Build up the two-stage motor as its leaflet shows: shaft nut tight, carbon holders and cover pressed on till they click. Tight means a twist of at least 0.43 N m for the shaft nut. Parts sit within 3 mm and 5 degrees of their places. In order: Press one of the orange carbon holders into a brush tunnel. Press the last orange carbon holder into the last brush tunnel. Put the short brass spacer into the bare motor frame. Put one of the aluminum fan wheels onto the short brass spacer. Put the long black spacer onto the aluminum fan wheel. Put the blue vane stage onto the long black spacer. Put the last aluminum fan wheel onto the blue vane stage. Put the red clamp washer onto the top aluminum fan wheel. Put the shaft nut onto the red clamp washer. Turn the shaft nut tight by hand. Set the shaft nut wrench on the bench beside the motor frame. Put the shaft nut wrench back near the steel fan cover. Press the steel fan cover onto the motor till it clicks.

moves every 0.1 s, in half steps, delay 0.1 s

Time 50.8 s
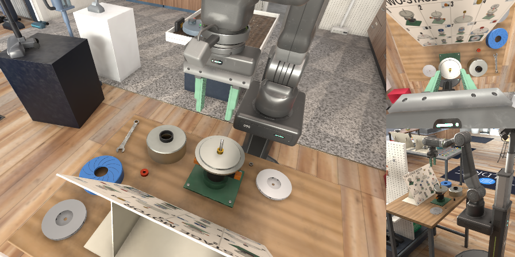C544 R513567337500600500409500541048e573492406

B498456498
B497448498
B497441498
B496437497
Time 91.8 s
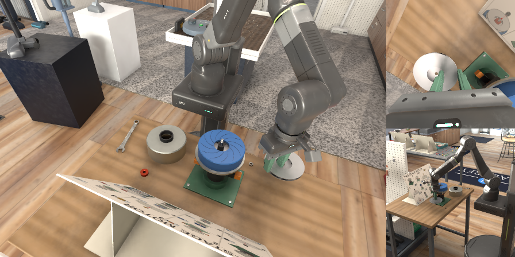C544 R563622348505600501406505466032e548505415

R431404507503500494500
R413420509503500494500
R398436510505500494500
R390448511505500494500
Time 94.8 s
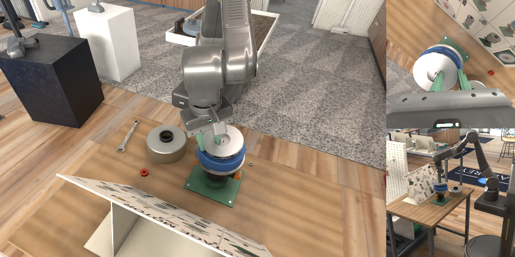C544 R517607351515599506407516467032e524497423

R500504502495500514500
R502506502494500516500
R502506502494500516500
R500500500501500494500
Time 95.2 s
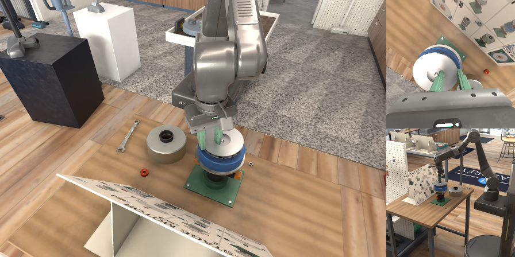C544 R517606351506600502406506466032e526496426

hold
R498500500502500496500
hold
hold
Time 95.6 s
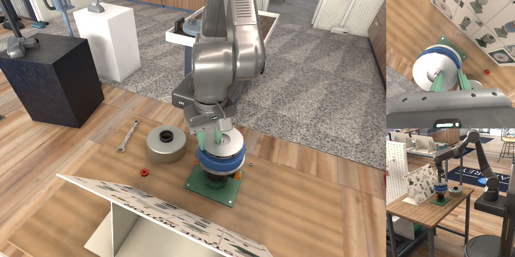C544 R517607351508600503406509466032e525496425

hold
R500488502500500498500
R500480502501500494500
R502482502503500488500
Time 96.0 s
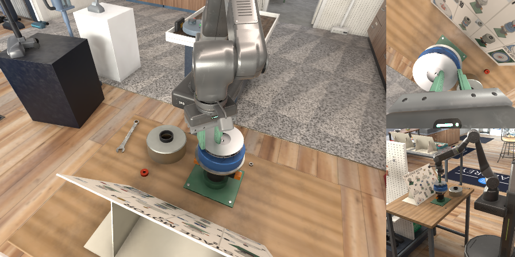C544 R517605351508600504406509466032e525496425

R502488502503500486500
R500492502503500490500
R500496504503500494500
hold
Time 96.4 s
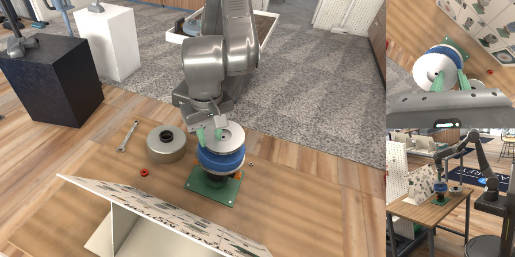C544 R517603351516599506407517466032e524496425

R500498502
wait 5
R500500502
R500504504498500502500
R500508504498500504500
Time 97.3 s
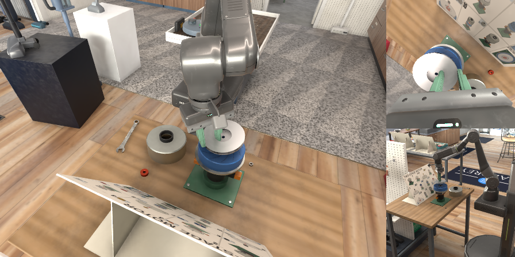C544 R517603351517598506408518466032e523496425

R500510502
R500510502
R498508502
R498510502
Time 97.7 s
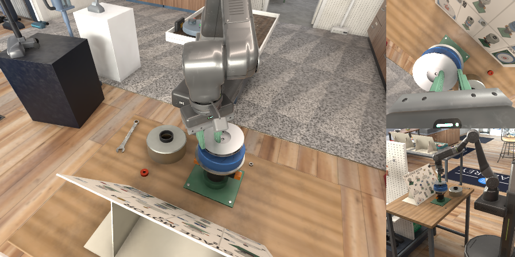C544 R517606351515599506407516466032e524497424

R500510502498500502500
R500506502497500506500
R500500502497500510500
R500498502495500514500
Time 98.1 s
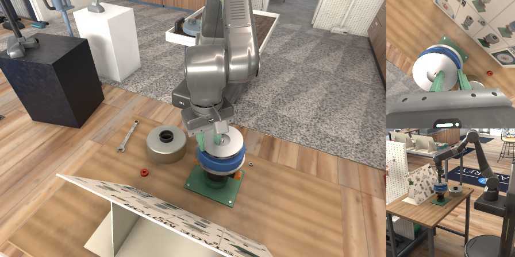C544 R517608351512599505407513466032e524497424

R502498502495500514500
R502498502495500514500
R502498502495500512500
R502500502495500510500
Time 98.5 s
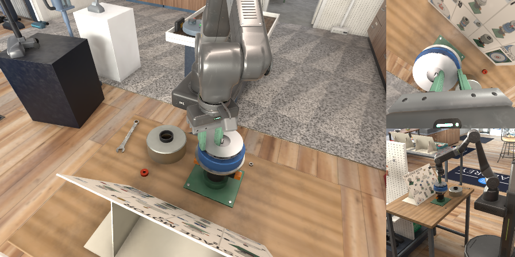C544 R517608351502600501406502465032e526496426

R500504502
R500504502500500500510
R500502502500500500505
R498500502
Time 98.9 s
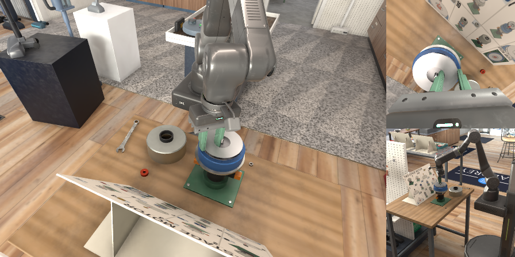C544 R517608351499600500406498465032e527496426

hold
hold
hold
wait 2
R500474502
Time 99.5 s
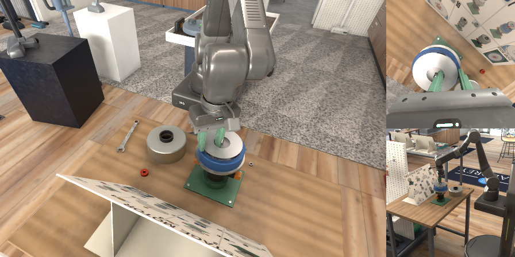C544 R517608351498600499406498465037e527496426

R496452504
R473446509
R446456513500500498509
R416484516
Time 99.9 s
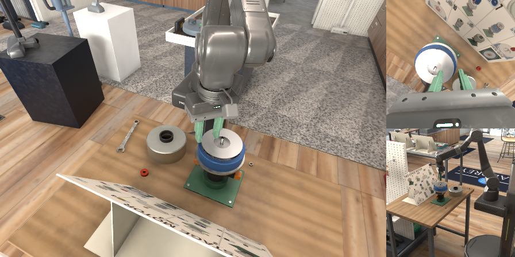C544 R513600352498600499406498465037e526494431

R397518522
R397550522
R405568521
R416582518500500500500
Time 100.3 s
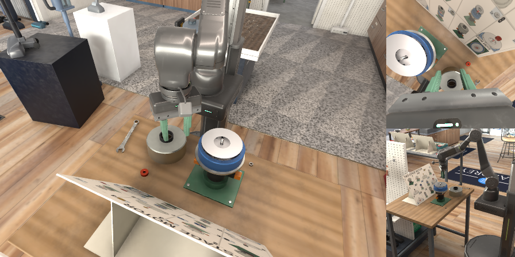C544 R492605356500600500406499465046e519494430

R426590515
R432594513
R436594514500502500500
R446578513
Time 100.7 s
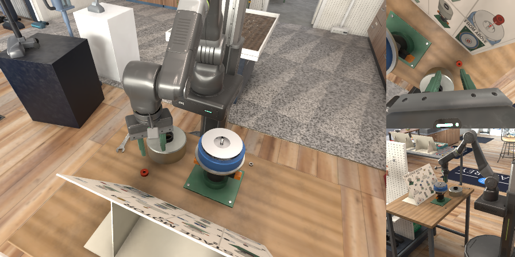C544 R476625359500600500406500465046e510501418

R461558510
R477536508
R487520505
hold
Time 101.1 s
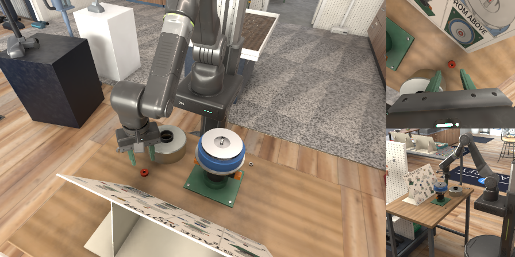C544 R468637360500600500406500466046e503507410

hold
R500498502
hold
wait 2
R500532498500498500500
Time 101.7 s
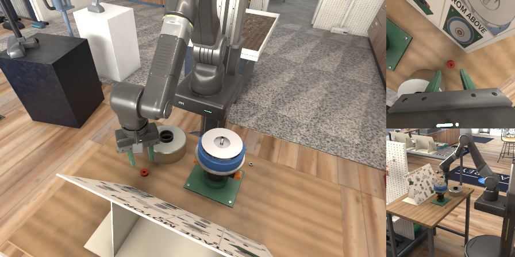C544 R468637360500600500406500466046e502508410

R500562496
R500562498
R500540500
R502522502
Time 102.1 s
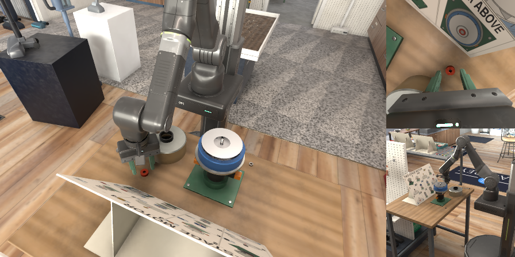C544 R468648360500600500406500465046e500513403

R502512502
hold
R500500502
R500498502500500500460
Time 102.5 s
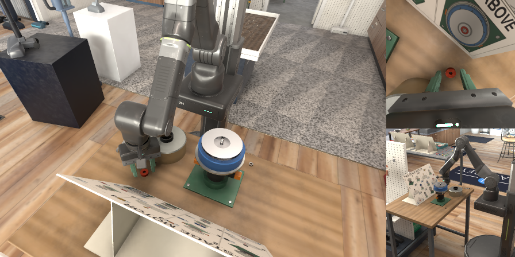C544 R468651360500600500406500465046e499515401

R500498500500500500460
R500500500500500500460
hold
R500500502500500500469
hold
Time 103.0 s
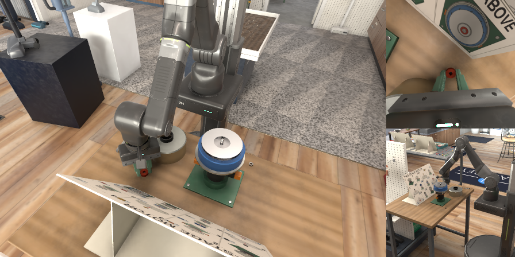C544 R468651360500600500406500465024e499515401

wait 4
R502478502
R502454502
R512432501
R526418499
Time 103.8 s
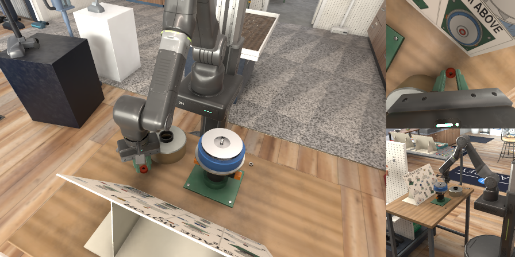C544 R468645360500600500406500465024e500513404

R547408497
R561402496
R571402495
R575404494
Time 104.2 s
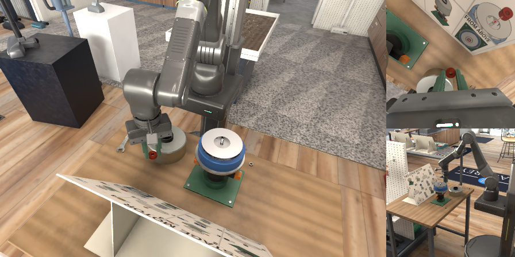C544 R479625359500600500406500465024e509502416

R579410494
R583414494
R591422493
R597430492
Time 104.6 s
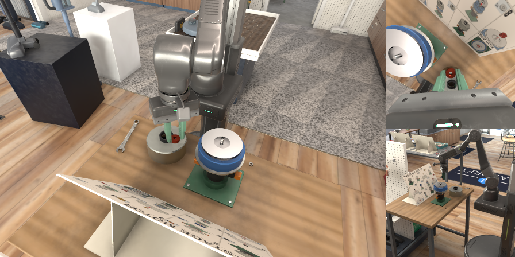C544 R494608357500600500406500465024e519495429

R604444490
R605460491498500498500
R591490493
R569518495
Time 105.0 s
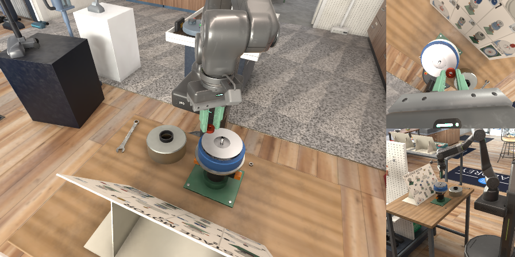C544 R519595355500600499406500465024e526492436

R536528498
R512524499
R500514502
R498508502
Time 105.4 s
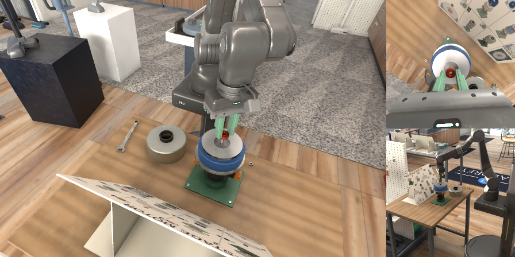C544 R526600354500600500406500465024e529493434

hold
hold
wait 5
R500502502500502500500
R498506504502502502500
